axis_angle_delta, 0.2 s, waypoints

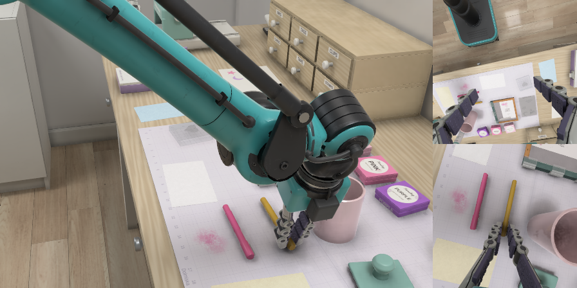R 700 -45 828, 0 34 -94, 100 1 0, 13. L 506 260 1054, 0 0 -100, 0 100 0, 116. Camera 423 -580 1340, 24 83 -51, 96 -27 1

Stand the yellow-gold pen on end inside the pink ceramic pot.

right position: 0.3 0.1 4.2; rotation: -0.95 -0.24 0.22 4.5; gripper: 0.0
left position: 0.0 0.0 0.0; rotation: 0.21 -0.98 -0.08 0.1
